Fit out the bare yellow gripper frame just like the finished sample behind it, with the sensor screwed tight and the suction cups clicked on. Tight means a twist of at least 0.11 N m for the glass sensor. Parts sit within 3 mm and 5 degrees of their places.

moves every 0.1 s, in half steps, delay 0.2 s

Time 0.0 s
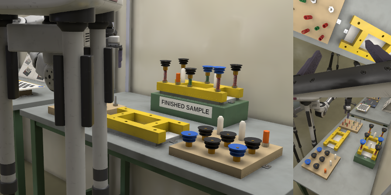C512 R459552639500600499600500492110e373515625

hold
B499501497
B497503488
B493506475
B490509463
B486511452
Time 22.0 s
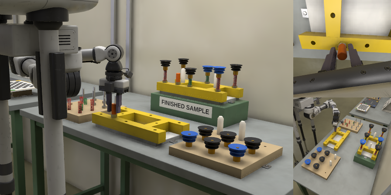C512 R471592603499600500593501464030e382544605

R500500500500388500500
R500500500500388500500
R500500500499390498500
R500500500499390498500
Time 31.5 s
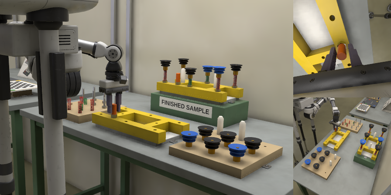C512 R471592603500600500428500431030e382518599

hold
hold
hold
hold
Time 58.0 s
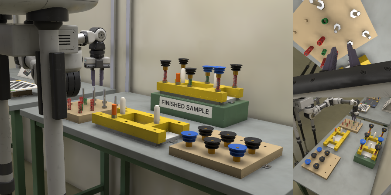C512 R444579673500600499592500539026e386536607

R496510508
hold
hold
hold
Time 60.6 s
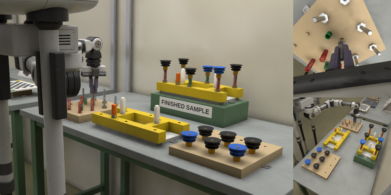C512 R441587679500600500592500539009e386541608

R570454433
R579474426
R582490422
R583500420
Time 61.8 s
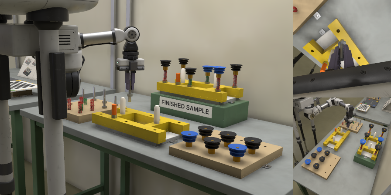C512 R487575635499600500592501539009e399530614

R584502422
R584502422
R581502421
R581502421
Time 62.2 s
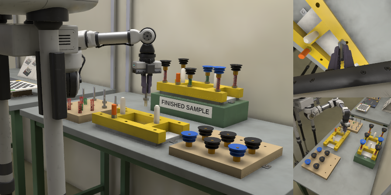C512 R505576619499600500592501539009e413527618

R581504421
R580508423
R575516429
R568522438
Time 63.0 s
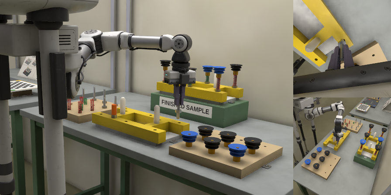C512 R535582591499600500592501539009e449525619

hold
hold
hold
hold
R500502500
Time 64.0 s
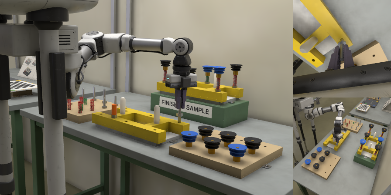C512 R535585591499600500592501539009e450527619

R500530500
R500522500
R500510500
hold
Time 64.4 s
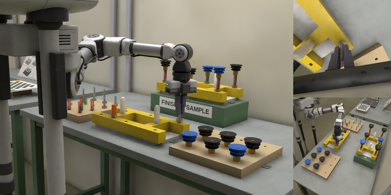C512 R535591591499600500592501539009e450529620

hold
hold
R500502500500500500512
hold
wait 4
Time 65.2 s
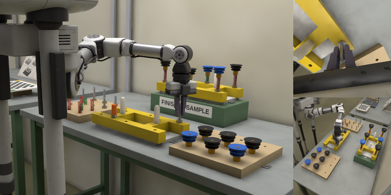C512 R535591591499600500592501539021e450530620

R500496500
R500480500
R500458500500500500505
R500442500
R497438503
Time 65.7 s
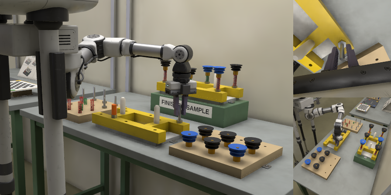C512 R535590591499600500592501539021e450529620

R479452526
R458472552
R440488574
R431496586
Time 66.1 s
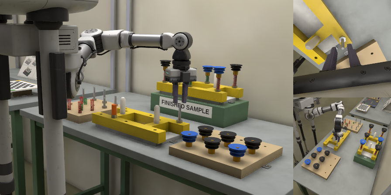C512 R534578593499600500592501539026e447524619

R427500592
R427500592
R427498592
R427500592
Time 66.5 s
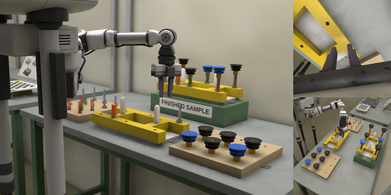C512 R518576612500600500592501539026e426526620

R427500592
R427500592
R427500592
R427502592
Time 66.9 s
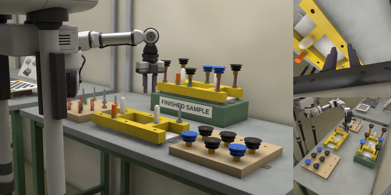C512 R502576630500600499592501539026e412529618

R427502592
R429500591
R429498591
R427500592
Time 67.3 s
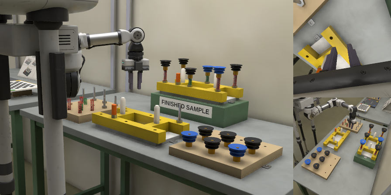C512 R488576647500600499592501539026e405531616

R427500592
R427502592
R429504591
R428506589
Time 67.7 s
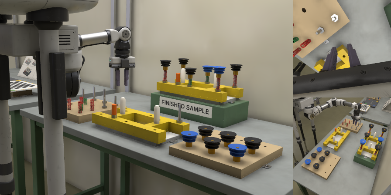C512 R471576668500600499592500539026e400532615

R433514583
R442522574
R461528553
R478526530
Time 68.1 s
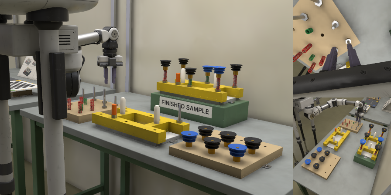C512 R458578684500600499592500539026e402534615

R493516511
R499506503
hold
hold
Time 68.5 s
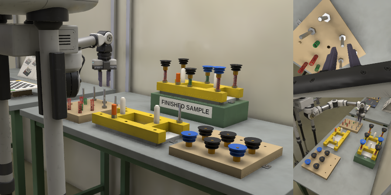C512 R452582691500600499592500539026e403536616

R501514502
R503530501
R502548499
R500556500
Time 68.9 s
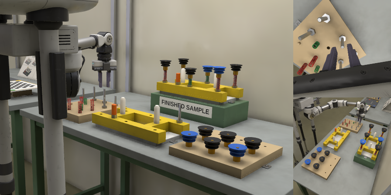C512 R452584692500600500592500539026e403537617

R500550500
R500534500
R500518500
hold
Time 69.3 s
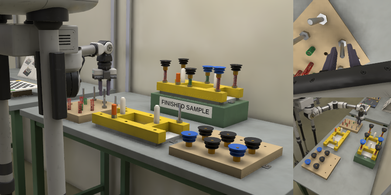C512 R452595692500600500592500539026e402542617

hold
R500500500500498500474
hold
R500500500500500500500
hold
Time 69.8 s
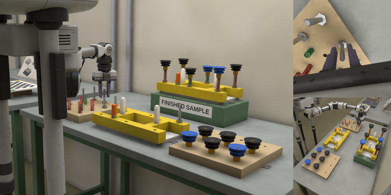C512 R452596692500600500592500540026e402543617

hold
hold
hold
hold
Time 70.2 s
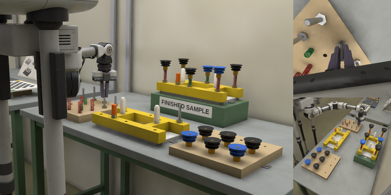C512 R452596692500600500592500540009e402543617

R500496500
R500478500
R502458499
R503436495
R504422488
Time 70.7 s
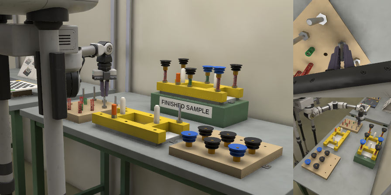C512 R452592692500600500592500540009e402541617

R515414468
R527418443
R536438419
R542458404
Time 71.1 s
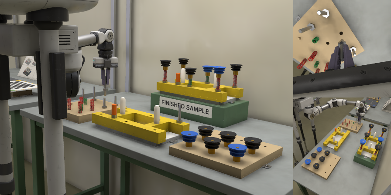C512 R454577687500600500592500540009e402534616

R546480396
R549494393
R549502393
R549502393
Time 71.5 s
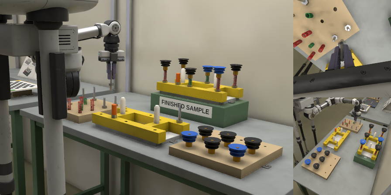C512 R463570667499600500592500540009e396529611

R548502391
R548500391
R548502391
R549502393
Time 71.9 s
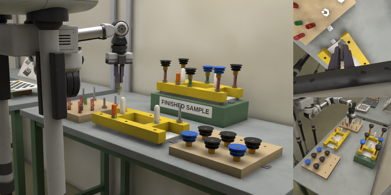C512 R474570645499600500592501540009e393527609

R549502393
R549500393
R548500391
R550502391
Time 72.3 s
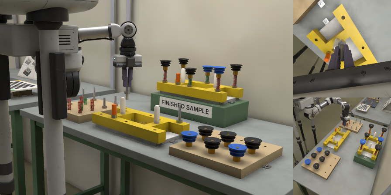C512 R485570621499600500592501540009e397523610

R549502393
R549500393
R549500393
R549502393e580494520
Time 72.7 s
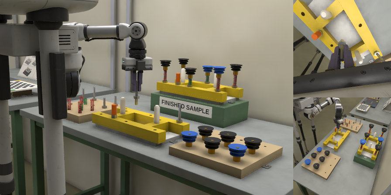C512 R495571598499600500592501540009e407519613

R549510393e592512524
R548520396
R541534408e589502508
R534546424e585530514
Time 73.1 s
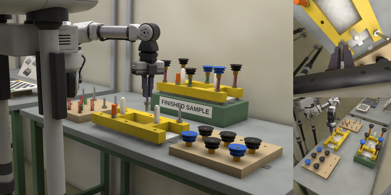C512 R505572579499600500592501540009e421518616

R522548451e560544516
R511538477
R504520492
hold
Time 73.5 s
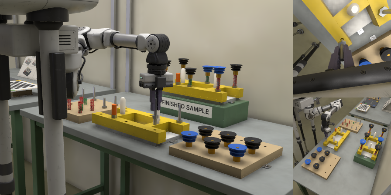C512 R511581566499600500592501540009e438522619

hold
hold
R498502501
R498506501
R498510501
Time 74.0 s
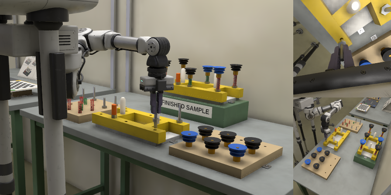C512 R511583565499600500592501540009e439523619

R500514500
R500524500
R500532500
R500530500
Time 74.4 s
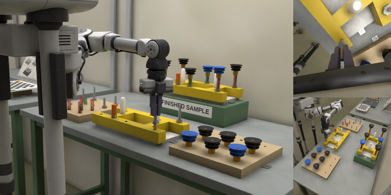C512 R511586565499600500592501540009e439525620

R500522500
hold
hold
hold
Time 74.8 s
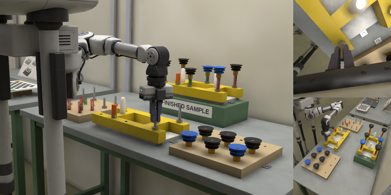C512 R511591565499600500592501540009e440527620

R500502500500500500512
hold
hold
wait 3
R500488500
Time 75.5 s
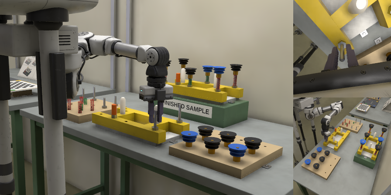C512 R511591565499600500592501540021e440527620

R500470500
R500450500500500500505
R500438500
R492444515
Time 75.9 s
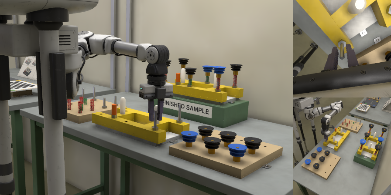C512 R511588565499600500592501540021e440526620

R478466543
R463486571
R452494590
R447498600
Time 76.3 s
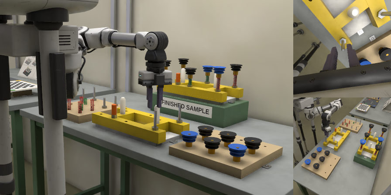C512 R509578569499600500592501540026e434522619

R445500602
R443502603
R445502600
R445502602
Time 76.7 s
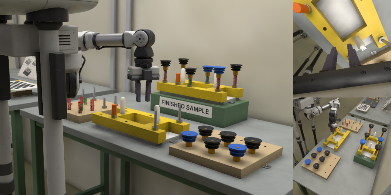C512 R498577589499600499592501540026e413529618

R445502602e430502473
R445502602e437482468
R445500602e449490473
R445500600
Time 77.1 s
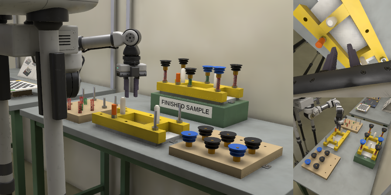C512 R485578612500600499592501540026e394532611

R445502600
R445502602
R445502602
R447506602
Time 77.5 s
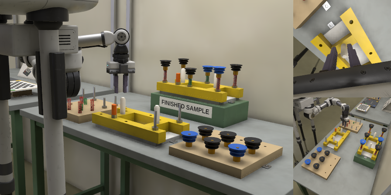C512 R474578631500600499592501539026e388534608

R447510602
R449522595
R456536584
R468544561
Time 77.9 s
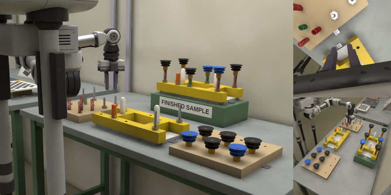C512 R462579652500600499592501540026e386536607

R482542535
R492528515
R499514504
hold
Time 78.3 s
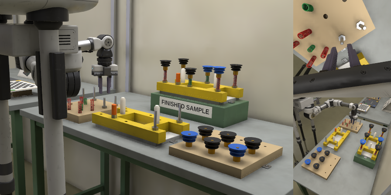C512 R455587665500600499592501540026e386540608

R502500499
hold
hold
R500512500
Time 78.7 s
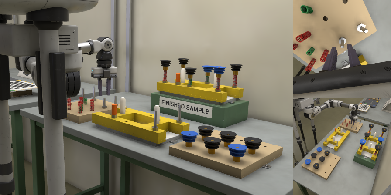C512 R455588665500600500592501540026e386541608

R502524499
R502538499
R500544500
R500540500
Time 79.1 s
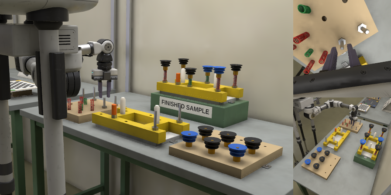C512 R455593665500600500592501540026e386543608

R500528500
R500516500
hold
hold
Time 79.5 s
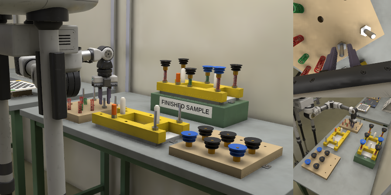C512 R455599665500600499592501540026e386546608

R500498500500500500474
hold
hold
hold
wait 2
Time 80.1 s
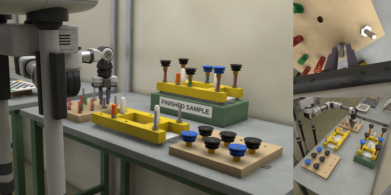C512 R455599665500600500592501540014e385546608

R500498500
R500482500
R502462499
R505448496
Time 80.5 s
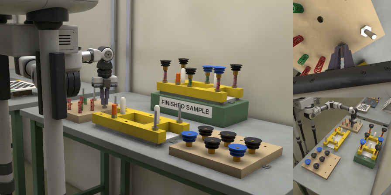C512 R455598665500600499592501540009e385546608

R513444487
R539452464
R561466442
R575480427
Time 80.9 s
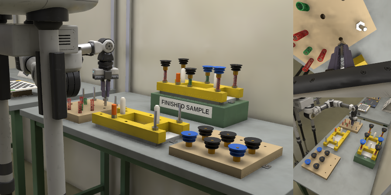C512 R457588664500600500592500540009e386542608

R580488423
R580492423
R582496422
R582498422
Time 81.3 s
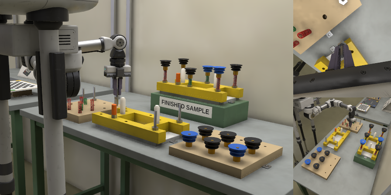C512 R475584647499600500592501540009e393537612

R582498422
R582498422499502498500
R581498425
R575502429
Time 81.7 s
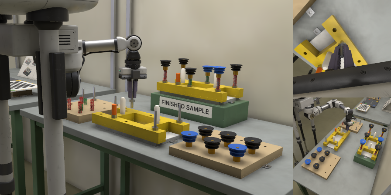C512 R490584633499600500592501540009e401536615

R567506436
R549508452
R532508468
R514506485
